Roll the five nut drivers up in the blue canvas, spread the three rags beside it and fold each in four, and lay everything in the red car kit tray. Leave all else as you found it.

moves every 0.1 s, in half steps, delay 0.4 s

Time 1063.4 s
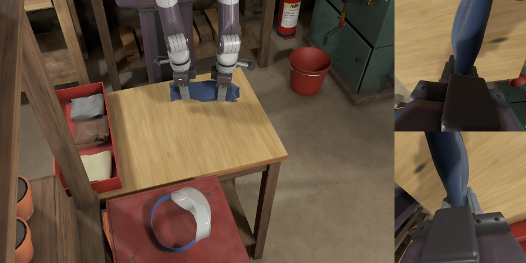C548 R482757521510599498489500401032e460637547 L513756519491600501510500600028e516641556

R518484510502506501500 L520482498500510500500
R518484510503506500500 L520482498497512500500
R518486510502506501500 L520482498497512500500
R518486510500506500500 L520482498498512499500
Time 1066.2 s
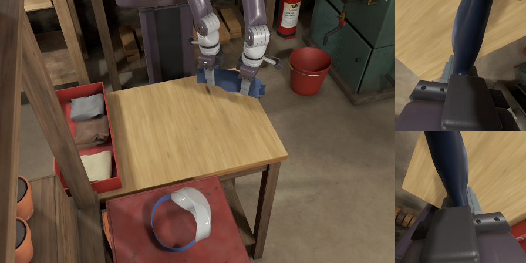C548 R507748529509599495455500411032e473633560 L535747517492600504543500590028e528638559

R508500506 L508496499498508499500
R506500508502502501500 L508496499498508499500
R505500507 L508494499498508499500
R505500507503500500500 L506494500498508499500
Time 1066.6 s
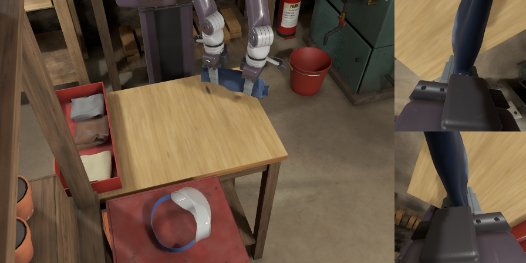C548 R510747530509599494451499413032e474634561 L538748516492600504547500588028e530639559

R503500505503500500500 L506496500
R500498506502500501500 L503496500499506502500
L501496498
R496500505 L500496500
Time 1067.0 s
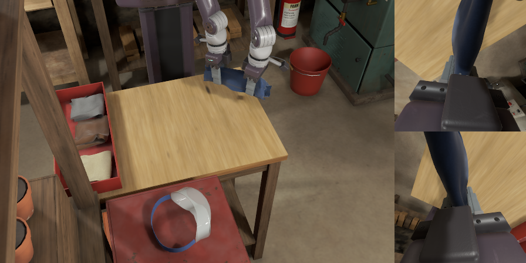C548 R513748530509599494448499414032e476635562 L540747516492600505550500587028e531639559

L500496500498504499500
R495500503
hold
hold
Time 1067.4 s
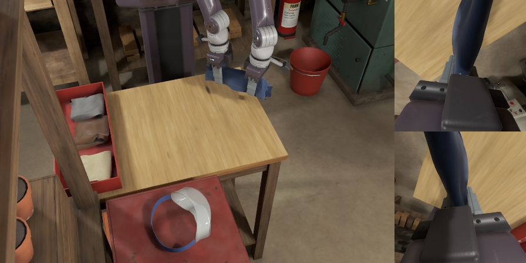C548 R514747531509599494447499415032e476635562 L541748516492600505551500586028e532640559

B500498496
B499492485
B498483470
B497474455
R485498503501498498500 B496467443
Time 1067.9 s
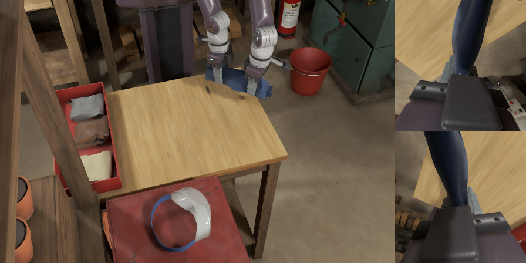C548 R514748531509599494447500415032e476636562 L541748516492600505551500586028e532640559

B494462433
B494461429
B494462431
B495464436
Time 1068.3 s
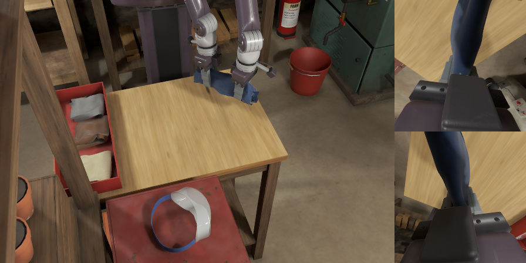C548 R500748526508599493440499420032e464635561 L525748509492600505558500581028e519640553

B495468443
B497475455
B498484471
B500493486
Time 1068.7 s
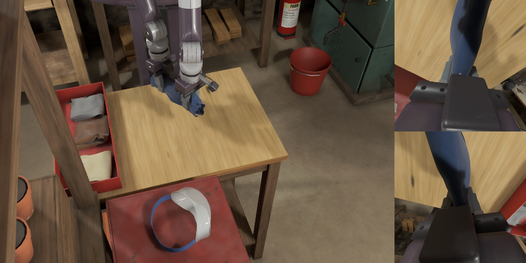C548 R459747520507599491425500434032e432635561 L480747498495600507573499568028e484640542

B503495490
B508490479
B514481462
B519472447
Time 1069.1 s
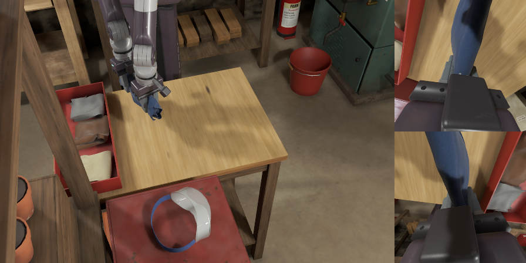C548 R431747521506599490417500445032e411635565 L449747496496600508582499557028e460640539

B522467437
B523465432
B522467435
B520469441
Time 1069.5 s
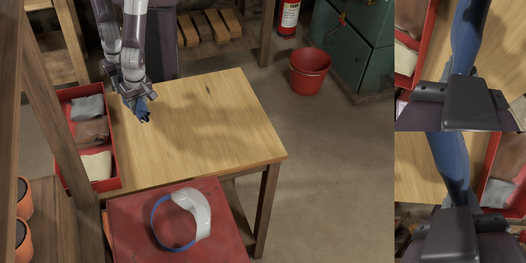C548 R421747519504599490413498450032e401635564 L438748493495600508586500552028e448640535

B517476453
B511484469
B505493486
hold
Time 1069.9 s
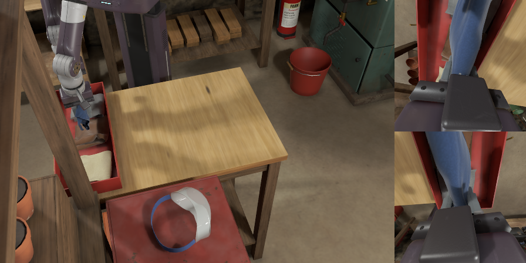C548 R380748516503599489405500468032e371635565 L391748488498600509594499534028e412640527

hold
hold
hold
hold
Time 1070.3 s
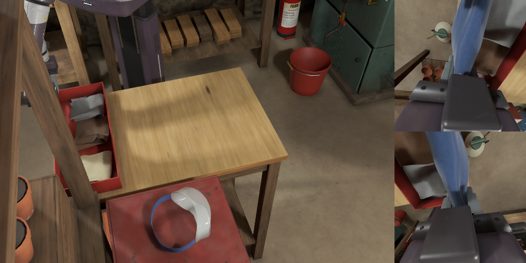C548 R359748518503599489403500478032e356635567 L367748489499600509597499524028e392640526

L496496502499504502490
hold
hold
hold
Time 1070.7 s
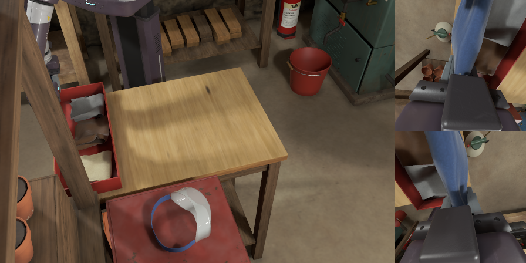C548 R361747518502599489403499477032e356635567 L369748489498600509597500525028e393640526

hold
hold
R500498503500500500500 L500496503500502500500
R500498503 L500496503
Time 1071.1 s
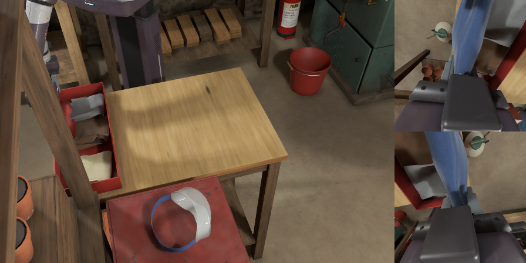C548 R360747518502599489403499478032e356635567 L369748489498600509597500525027e393640526

hold
hold
hold
hold
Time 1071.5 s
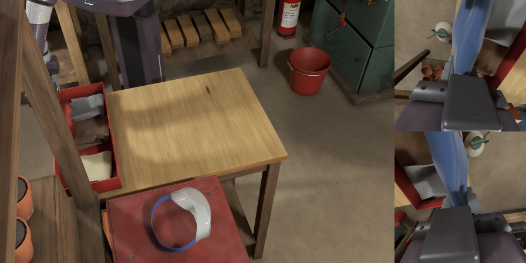C548 R360747518501599489402499478032e356635567 L369748489499600509597499525027e393640526

hold
hold
hold
hold
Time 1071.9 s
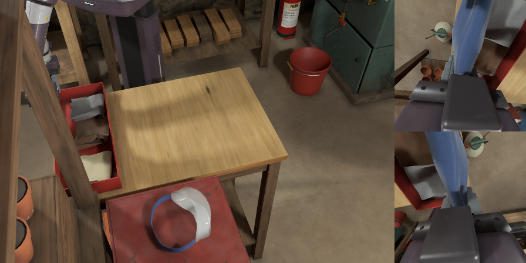C548 R360747518501599488402499478032e356635567 L369748489499600509597499525027e393640526

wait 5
R503498503 L504496501
R507498501 L508496499
R511498499 L510496498
R511498499 L510496498
R511500499 L510496498499504502500
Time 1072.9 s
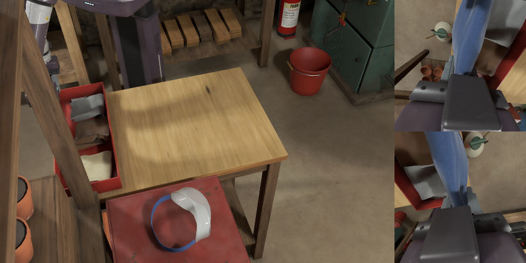C548 R360747518501599488402499478032e356635567 L369748489499600509597499525027e393640526

R510500498 L510496498
R508498499501500498500 L510496498
R510498501 L510498501499504502500
R510500501 L510498501
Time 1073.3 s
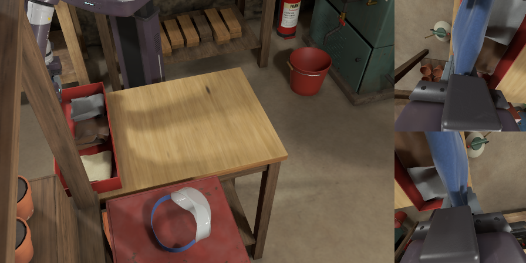C548 R363747517501599488402498478032e358636567 L371748488499600509597499525027e394640525

R510500498 L510498498
R510498498 L510496498
R510500498 L510496498
R511500499 L508498499499504502500
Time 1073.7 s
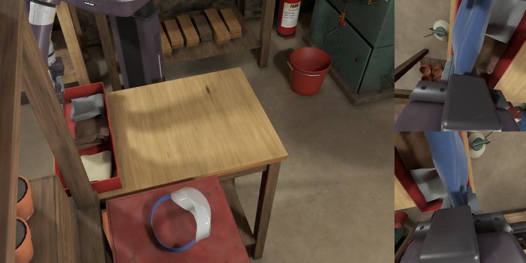C548 R365748516501599488402499479032e359637567 L373748487499600509597499525027e395640524

R510500501 L508500499
R508502499 L508500499
R508504499 L510500498499504502500
R508504499501500498500 L508502499
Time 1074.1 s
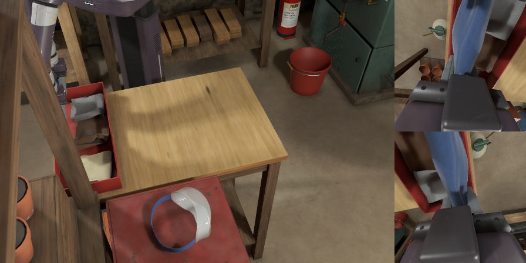C548 R367748515501599488402499479032e360638567 L376748486499600509597499525027e396640524

R508504499 L507504501
R507506501 L506504500
R506506500500498500500 L506504500
R506506500 L506504500499504504500
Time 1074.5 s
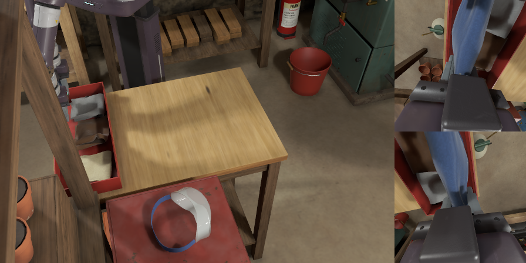C548 R369749514501599488402499479032e362639566 L378749485499600509597499524027e398641523

R504508501500500500500 L504506501
R504508501 L504506501
R503508503 L504506501499504502500
R503510503 L503506503
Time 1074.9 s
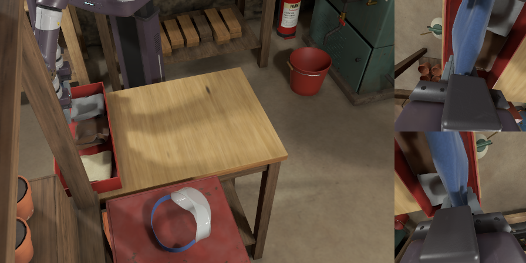C548 R371751513501599488402498480032e363641566 L379751484498600509597499524027e398642522

R502510504 L502508501
R500510503502498501500 L500508503
R500508503 L500506503499504504500
R499510504 L500508503
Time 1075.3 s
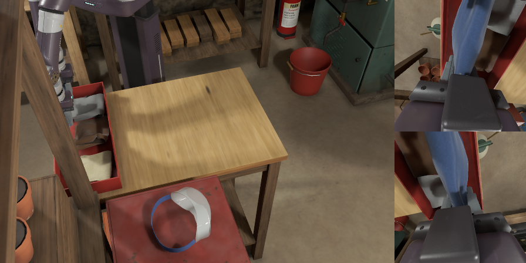C548 R372753513500599488402498480032e364643565 L380753484498600509597500524027e399643521

R499510504500500500500 L500508503497504503500
R499510504 L500508503497504503500
R499508504502498501500 L500506503
R497508503502498501500 L499508502499504504500
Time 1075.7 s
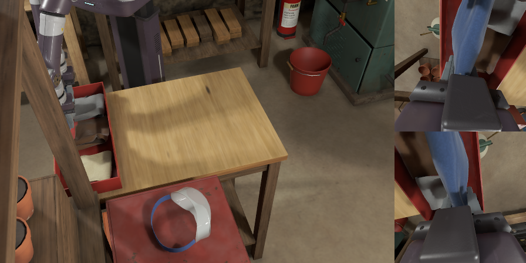C548 R372755513499599488402497480032e365645565 L380755484496600509597501523027e399645521

R499510502 L499508502
R499510502499498502500 L499508502497504503500
R499508504 L500506503
R499508504 L500506503497504503500
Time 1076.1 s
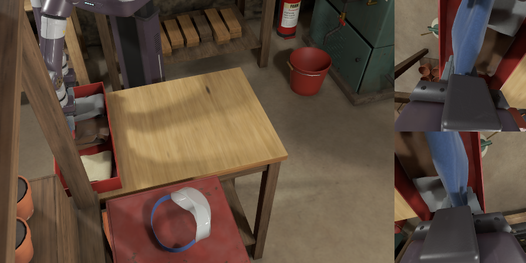C548 R372758513498599488402495480032e365647565 L380758484496600508597502523027e400647520

R497508503502498501500 L499508502
R496510502 L496508502
R496510502 L496508502499504504500
R495508503 L496506502
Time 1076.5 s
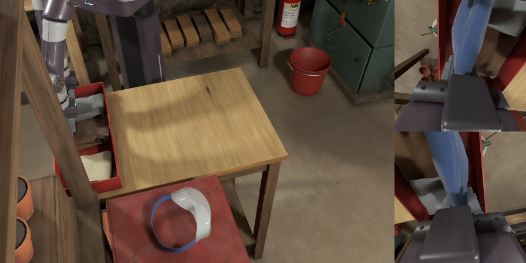C548 R372760513496599487402494480032e366649564 L380760484494600508597504523027e400649520

R495506503500498500500 L496506502
R495508503 L493506502
R493508502 L493506502
R493506502 L494504500
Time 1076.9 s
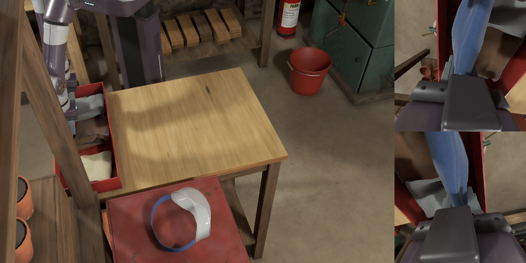C548 R372763513495599487402493480032e366652564 L379763484493599507597505523027e400651519

R495504503 L496502502
R497502503 L496500502
hold
hold
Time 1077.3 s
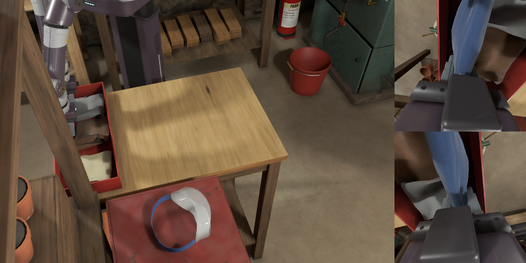C548 R370765512495599486402492480032e365654564 L378765483492599507597506523027e399653519

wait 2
R497500503502498501500 L499498502
R493502502 L494500500497502503500
R490502502 L492500501
R490504502 L492500501
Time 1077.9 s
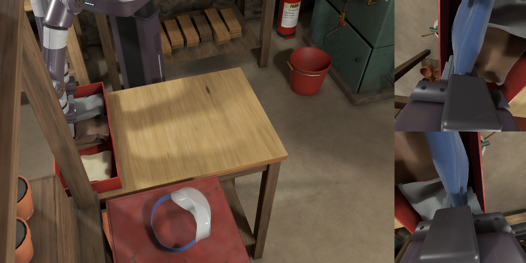C548 R370766512495599486402492481032e365655563 L378766483492599507597506523027e399655519

R493504502 L493502502
R495504503500500500500 L493502502499504504500
R496504502 L496502502
R497504503502498501500 L497502503
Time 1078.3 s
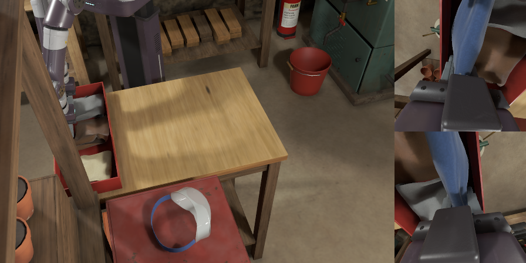C548 R369766512494599486402491480032e365655563 L377767483492599507597506523027e398655519

R497502503 L497502503
R497502503 L497500503
R497502503 L499500502
R499504504 L500502503
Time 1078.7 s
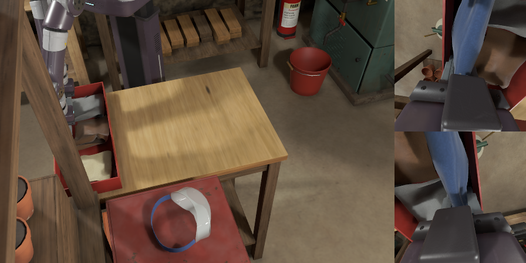C548 R368768512493599486402491481032e364657563 L376768483491599507597508523027e398657519

L500502503
R499502504 L500502503
R499502504
R499504504 L500502503
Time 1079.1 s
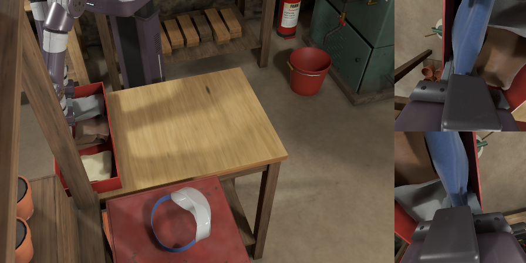C548 R367769512493599486402490480032e364658563 L375769483490599507597508523027e398658519

R500498503 L499496502
hold
R499498502500500500500
hold
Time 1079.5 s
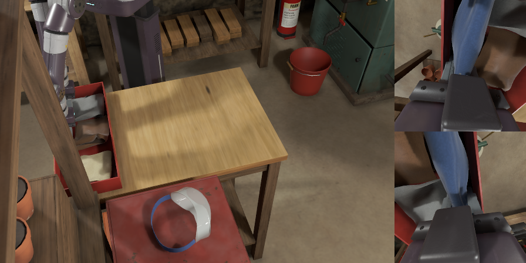C548 R367770512493599486402490480032e364659563 L375770483490599507597508523027e398659519

R499498504 L499496504
hold
hold
R499498504501498498510 L500496503
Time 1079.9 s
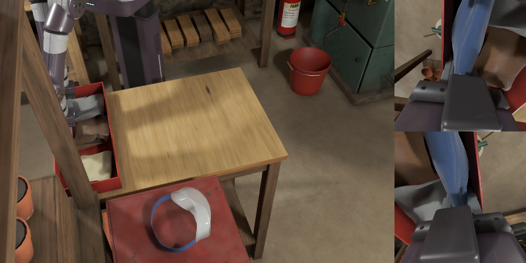C548 R367770511492599486402490481032e364659563 L375770482491599507597508523027e398659519

R502498504501498498504 L502498504499502502510
L502498504500502500505
R502498504 L502498504500500500505
R502496504501500498503 L502496501
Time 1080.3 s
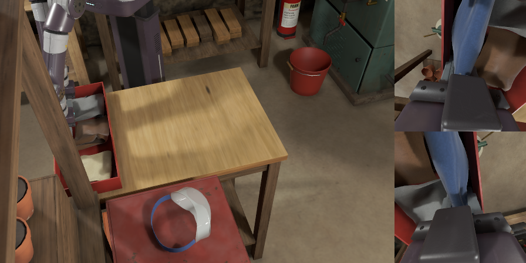C548 R367770512492599486402490481032e364658563 L375770483490599507597508523027e398658519

R505496504500500500504 L503496503
R503492503 L503492503
R500490503 L502490504
R500488503 L502488504
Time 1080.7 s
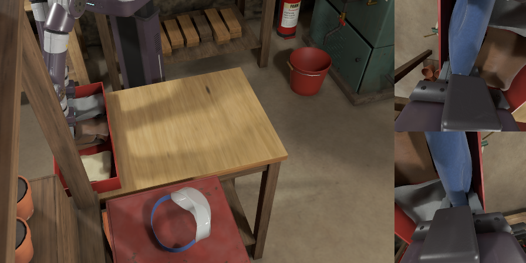C548 R368769512493599487403490480037e364658563 L376770483490599506597508523034e398658519

R502488504500500500504 L502488504500500500505
R505490504 L503490503
R505494504500500500505 L506492502500500500508
R505496504 L507494504
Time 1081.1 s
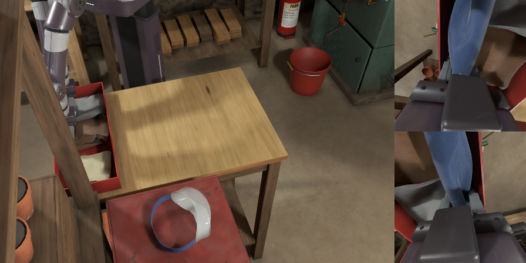C548 R368768512493599487403490480040e365657563 L376768483490599506597508523034e399657519

R505496504498500499505 L506496505500500500505
R506498505 L505498504
R506498505500500500505 L505498504500500500505
R505498504 L505498504
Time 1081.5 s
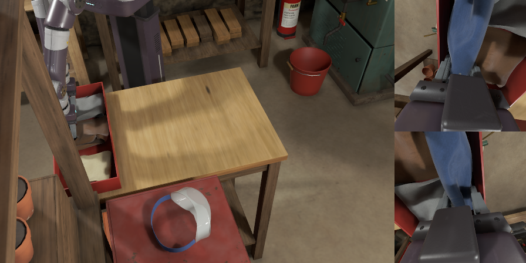C548 R369767512493599487403490480049e365656563 L377767483490599506597508523044e399655519

R505498504500500500505 L505498504500500500505
L505498504
R502498504500500500504 L503498505500500500504
R502498504 L502498504
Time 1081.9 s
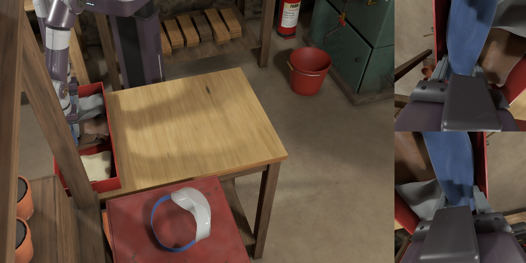C548 R371767513493599486403490480059e366656564 L379767483490599507597509523054e400655519

R502498504
hold
R500498503 L500496503
hold
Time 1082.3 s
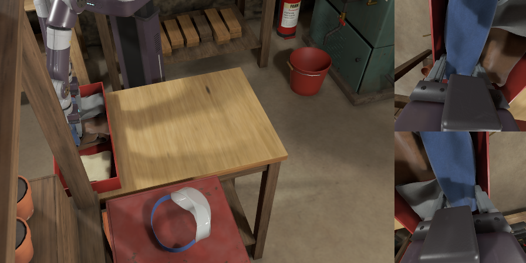C548 R371767513493599486403490480068e367656564 L379767484490599507597509523063e401654519

L500498503
hold
L500498503
hold
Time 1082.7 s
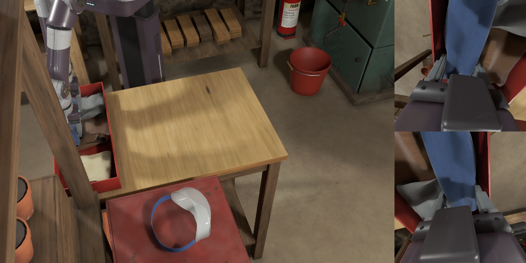C548 R372767513493599486403490480068e367656564 L379767484490599507597509523063e401654519

R497498503
hold
hold
hold
R500496503 L499496504
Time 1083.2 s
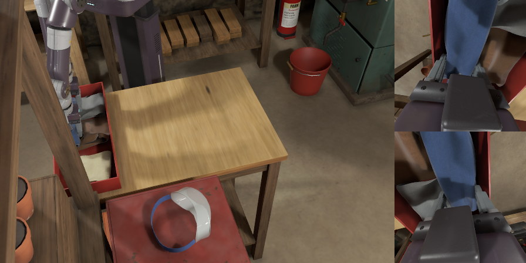C548 R372767513493599486403490480068e367656564 L380767484490599507597509523063e401654519

R500494503 L499494504
R500492503 L500492503
R500492503 L500490503
R500490503 L500490503
R500490503500500500503 L500490503500500500503
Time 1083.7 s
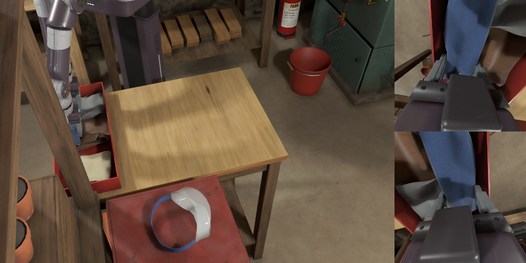C548 R371767513493599486403490480068e367655564 L380767484490599507597509523063e401654519

R500488503 L500490503
R500488503 L500488503
R500486503 L502486504
R502486504 L503484503
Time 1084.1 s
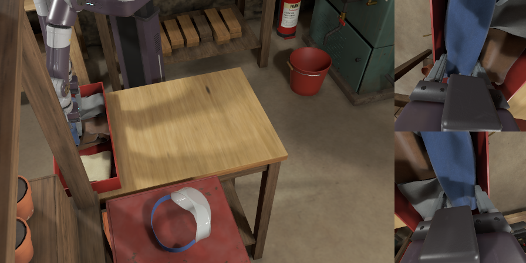C548 R372765513493599486403490480068e367654564 L380765484490599507597509523063e401653519

R502482504 L502482501
R500480503500500500503 L500480503498500499503
R502474501 L502474504
R502470504 L503468503
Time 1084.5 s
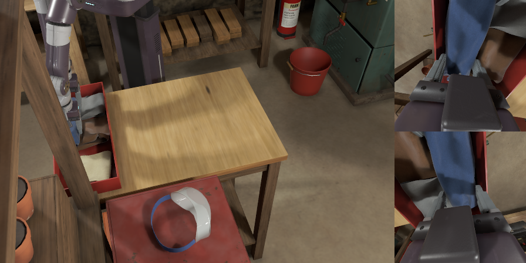C548 R372763513493599487403490480071e367652564 L380763484490599507597509523066e401651519

R502466507 L504464501
R502462507500500500506 L504462501500500500506
R504462508501500498500 L506462500501502498500
R505460510501500496504 L508462496501502498504
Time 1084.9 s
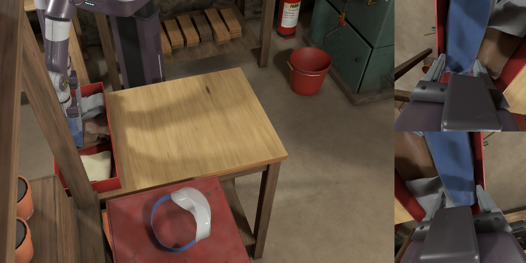C548 R372759513493599487403490480074e367649565 L380759484490599506597508523069e401647520

R505462512501498496500 L511462496503500497500
R505464512501498496504 L511462496501500496504
R505468512502500494500 L508468496501500496500
R504476511501500496500 L506476500501500496500
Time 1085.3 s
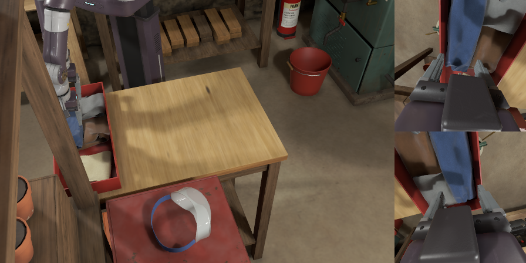C548 R373752514493599487402491480080e367642567 L381752484490599506597508522075e402641521

R502486507500500497500 L503486500
R499496504
hold
hold
